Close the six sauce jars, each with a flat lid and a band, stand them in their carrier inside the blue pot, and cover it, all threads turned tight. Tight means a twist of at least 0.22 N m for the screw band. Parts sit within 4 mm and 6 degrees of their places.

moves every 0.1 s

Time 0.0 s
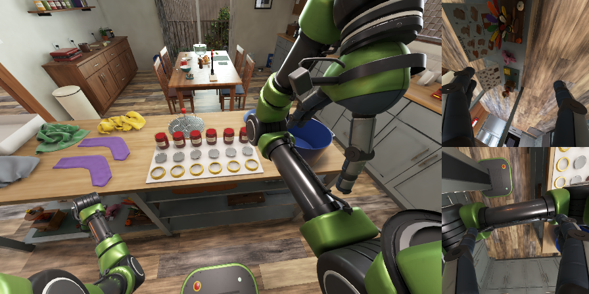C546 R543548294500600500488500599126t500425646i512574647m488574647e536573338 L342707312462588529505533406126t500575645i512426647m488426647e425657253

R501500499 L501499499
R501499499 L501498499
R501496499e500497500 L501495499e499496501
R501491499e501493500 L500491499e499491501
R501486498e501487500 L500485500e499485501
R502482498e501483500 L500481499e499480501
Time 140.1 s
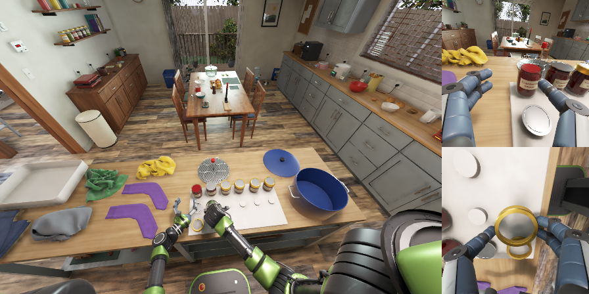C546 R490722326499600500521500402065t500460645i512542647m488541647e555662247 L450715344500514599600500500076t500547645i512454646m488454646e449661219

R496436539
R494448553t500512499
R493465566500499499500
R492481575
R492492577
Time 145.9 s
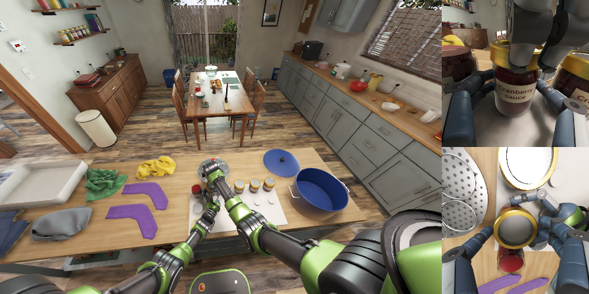C546 R485715371504599488533488406076t500453645i512546646m488546646e532649287 L485730369484513598599500516062t500540645i512461647m488460646e456658258

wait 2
Rt500505500i500496500m500496500
Ri500495500m500495500
Rt500505500i500495500m500495500
Rt500501500i500495500m500495500
Rt500511499i500493500m500492500
Rt500523496i500485498m500484498
R501500499500501500500t500531492i500479496m500477496
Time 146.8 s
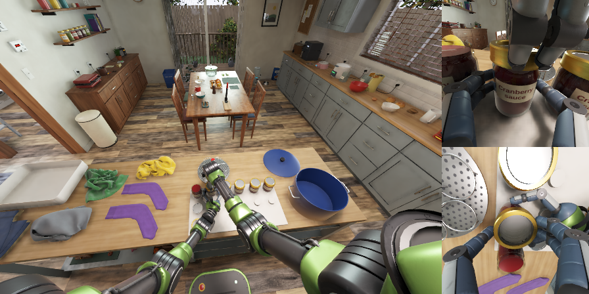C546 R485715371504599489533488406065t500458645i512540647m488541647e532649287 L485730369484513598599500516062t500540645i512461647m488460646e456658258

R501500499500508500500t500526494i500481497m500479497
R501499498500518500500t500524495i500482497m500480497
R501499498500531500500t500520497i500485498m500483498
R501500498500543500500t500518498i500487499m500485499
R501500498500556500500t500516498m500486498
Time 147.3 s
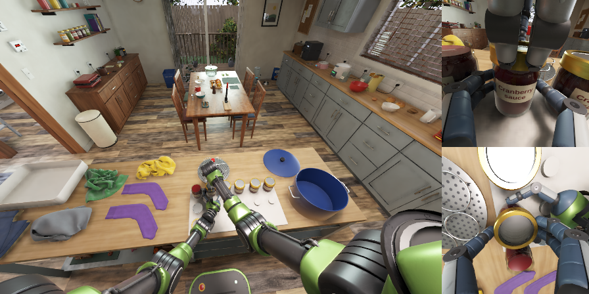C546 R485715371500599487505487401064t500459645i512540646m488541647e530649287 L485730369484513598599500516062t500540645i512461647m488460646e455658258

R501500498500566500500t500516498i500489499
R501500498500573499500m500487499
R501500498500575499500
R500500498500576499500t500515499
R500500498500576499500
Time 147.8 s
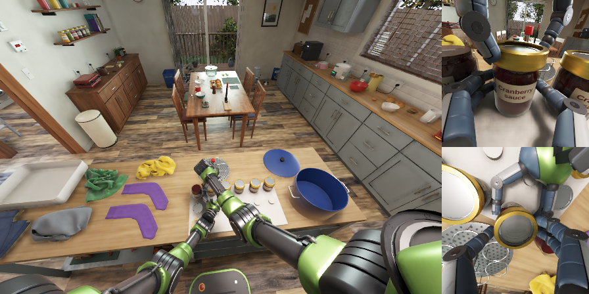C546 R485716371489599493420487441064t500459645i512540647m488541647e524643293 L485730369484513598599500516062t500540645i512461647m488460646e456658258

R500500498500576499500
R500500499500576500500
R500500499499576500500
R500500499499576500500
R500500499499576501500
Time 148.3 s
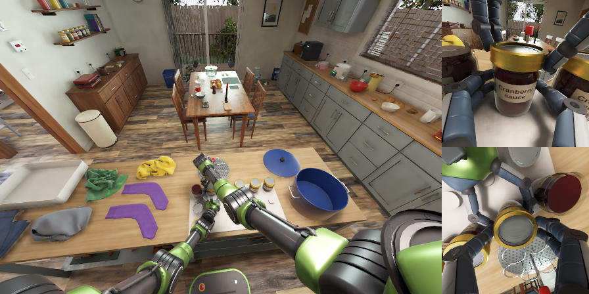C546 R485716371489599506410487542065t500458645i512540647m488541647e519632305 L485730370484513598599500516062t500540645i512461647m488460646e456658259

R500500498499576501500t500517498
R500500499499576501500
R501500499499577501500
R501500499500577501500
R501500499500577501500
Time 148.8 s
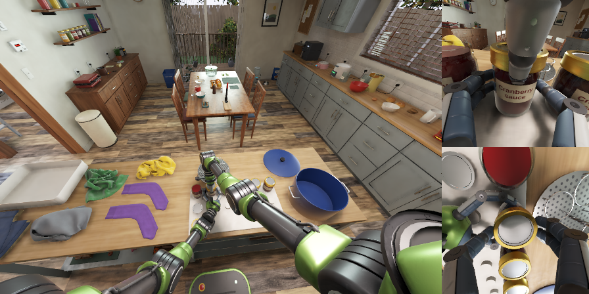C546 R484716371499599513483487598065t500458645i512540647m488541647e522629309 L485730370484513598599500516062t500540645i512461647m488460646e456658258

R500500499500576501500
R500501500500576502500
R501501500501576502500
R501501500501577502500
R501500499501577501500
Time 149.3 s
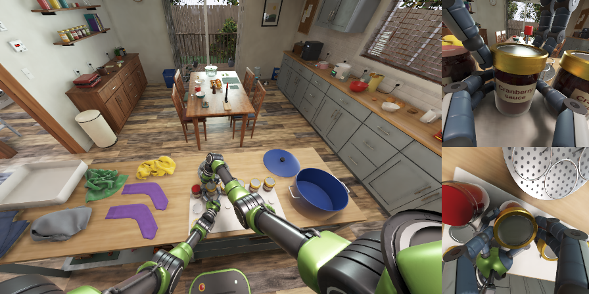C546 R484716371511599507584487553065t500458645i512540647m488541647e529640300 L485730369484513598599500516062t500540645i512461647m488460646e456658258

R501501499501577501500
R501501500501575501500
R501501500501572501500
R501501500501564501500
R500500500501554501500
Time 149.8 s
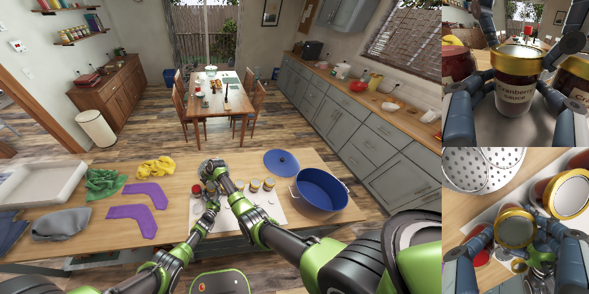C546 R485717371511599493589487456065t500458645i512539647m488541647e533648290 L485730369485513598599500515062t500540645i512461647m488460647e455658258

R500500500502541500500
R500500500501530500500
R500500499501519500500 Lt500472493i500527493m500527494
hold
Rt500514498i500492499m500486498
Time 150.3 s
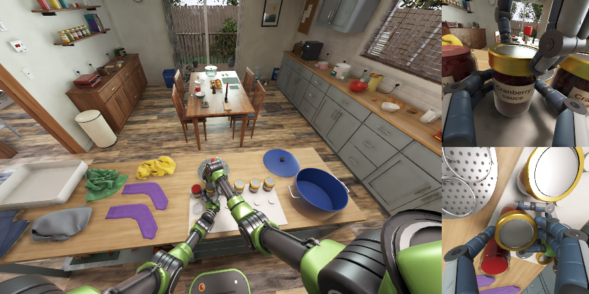C546 R485717372507599491565488425063t500459645i512539646m488542647e533649288 L485730369486513598599499515062t500538644i512459647m488459647e455658258

Rt500513498i500492499m500487498
hold
Ri500493499
Rt500506500i500496500m500494500 Lt500486498i500514498m500514498
R499499498t500500501i500499500m500500501 L499499499t500499500i500500501m500500501
R499497498t500499500i500501500m500502500 Lt500501500i500498500m500499500
R499495498t500498500i500503500m500503500 Lt500502500i500497500m500497500
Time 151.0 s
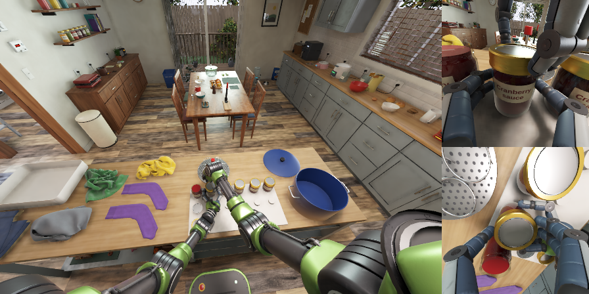C546 R485717371507599491563488424067t500457646i512540647m488543647e533650287 L485730369485513598599500515066t500541644i512458648m488458647e455658258

R499491498501496500500t500497500i500504500m500504500 L501499494t500503500i500497500m500497500
R500485499502489502500t500496500i500506500 L503498484500501500500t500506501i500496500m500495500
R499480500503478503500m500501500 L506496468500503500500t500506501i500498500m500497500
R498478503504466504500t500498500i500503500 L507493452501505500500i500499499m500499499
R496479506504454505500 L496489445501506500500t500501500
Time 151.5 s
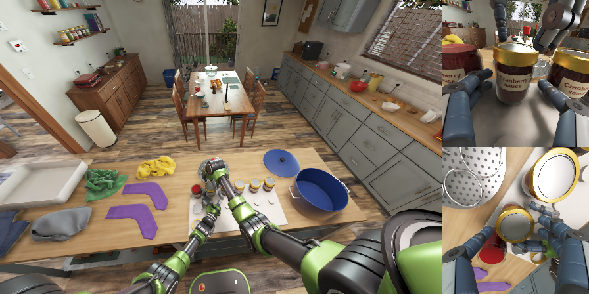C546 R484711371506600495578492437076t500453646i512546647m488546647e534650286 L486729361487514598599500513076t500547645i512455647m488454647e452660247

R495482509503443506500 L476484449501507500500
R496488509501436505500 L454479461501507500500
R497492507500432505500 L439477474501506500500
R498496504500430503500 L433477483
R499498501500430502500 L433479487500504501500
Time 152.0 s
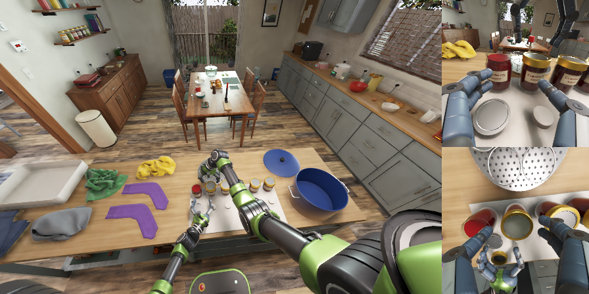C546 R483707375502600500598498520076t500453646i512546647m488546647e533643299 L470721346495512599600499505076t500547645i512454647m488454646e444661223

R500498500500430502500 L441482489
R500498499499430501500 L452486490500503501500
R500498498501430500500 L468491493
R500498497504430498500 L482495496
R500498496507431498500
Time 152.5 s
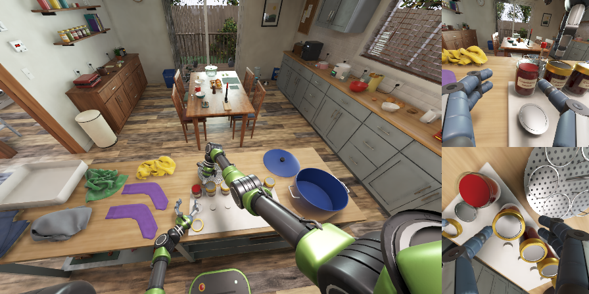C546 R483707375500600503537497593076t500453646i512546647m488546647e524625314 L451716343499513599600500501076t500547645i512454647m488454646e449660217

R500498496507431499500
R501498497506430500500
R501498497503430500500
R502499493500430498500
R503500486495430494500
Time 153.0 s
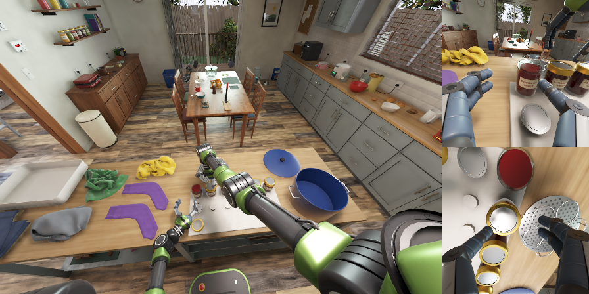C546 R483707375494599509452489587076t500453646i512546647m488546647e517622313 L451716343499512599600500501076t500547645i512454647m488454646e450660217

R504501478495437493500
R505501474497448496500
R506502471500459501500
R507502470501466505500
R507504468502466505500
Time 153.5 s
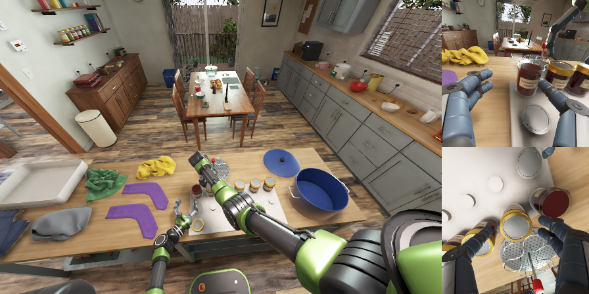C546 R485708365493600501403493522076t500453646i512546647m488546647e520638298 L451716343499512599600500501076t500547645i512454647m488454646e450660217

R508512459501457499500
R507523453501448493500
R506537456502447492500
R505544466502453494500
R504542479501464497500
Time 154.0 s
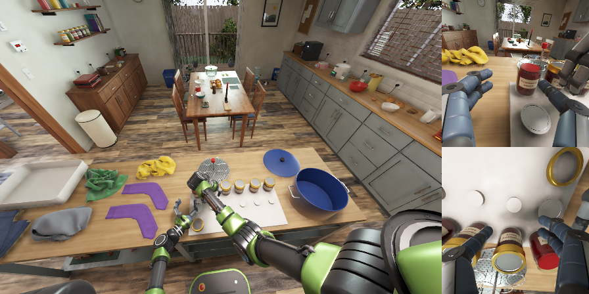C546 R487718350498600500409498458076t500453646i512546647m488546647e529652278 L451716343499512599600500501076t500547645i512454647m488454646e450660217

R503534488500475499500
R502521494500486500500
hold
hold
hold
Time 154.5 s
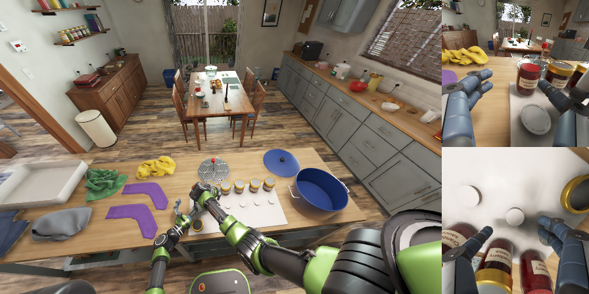C546 R488727347499600499421499438076t500453646i512546647m488546647e531655273 L451716343499513599600500501076t500547645i512454647m488454646e449660217

hold
hold
L501499499 B500501500
B499510500
B498524500
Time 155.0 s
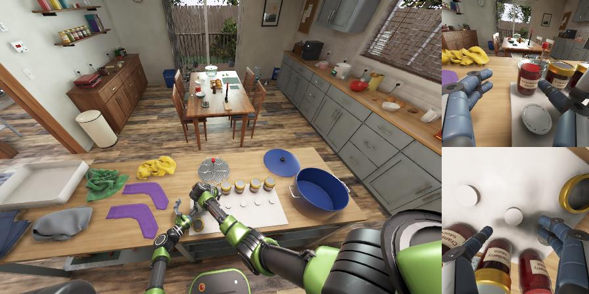C546 R486727346499600499421498439076t500453646i512546647m488546647e530655273 L450716343499513599600501501076t500547645i512454647m488454646e448660217

B498538500
B497545500
B497545500
B497537500
B499522500
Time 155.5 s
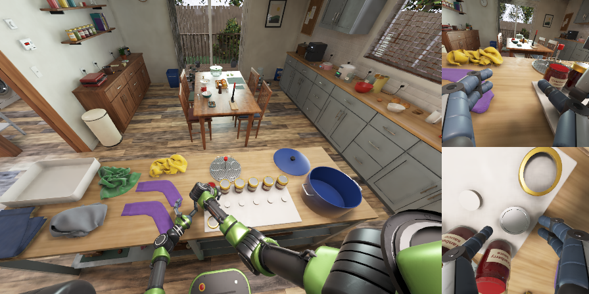C546 R490727347500600500421500439076t500453646i512546647m488546647e537655274 L453716343499512599600499501076t500547645i512454647m488454646e455660218

hold
hold
hold
hold
hold
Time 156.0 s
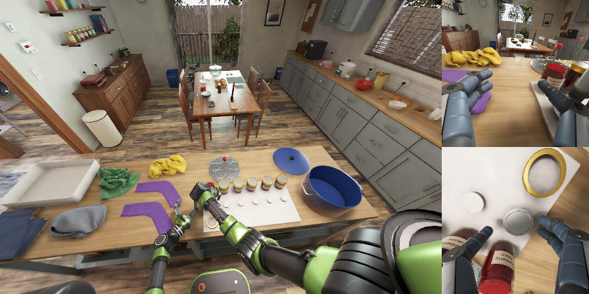C546 R486727346499600499421498439076t500453646i512546647m488546647e529655273 L450715343499513599600501501076t500547645i512454647m488454646e447660217

hold
hold
hold
hold
hold
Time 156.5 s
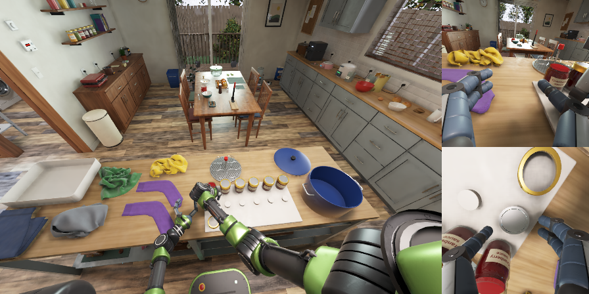C546 R488727347499600499421499439076t500453646i512546647m488546647e531655273 L451716343499513599600500501076t500547645i512454647m488454646e450660217

hold
hold
hold
R499509501
R500518502
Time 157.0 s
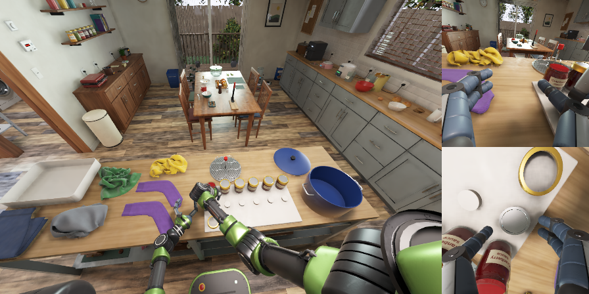C546 R488728347499600499421499439076t500453646i512546647m488546647e531655274 L451716343499512599600500501076t500547645i512454647m488454646e450660217

R500525503
R501524502
R501517500
hold
hold
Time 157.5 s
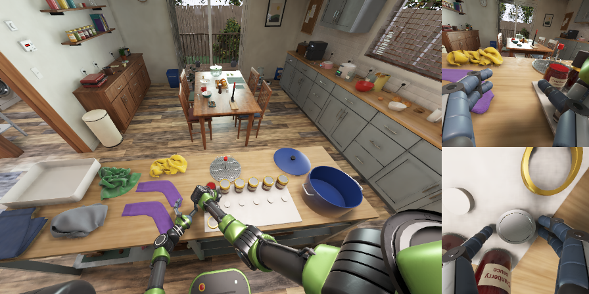C546 R487736348499600499421499439076t500453646i512546647m488546647e529653276 L451716343499513599600500501076t500547645i512454647m488454646e450660217

hold
hold
Rt500505500i500495500m500496499
hold
Rt500505500i500495500m500495500
Rt500505500i500495500m500495500
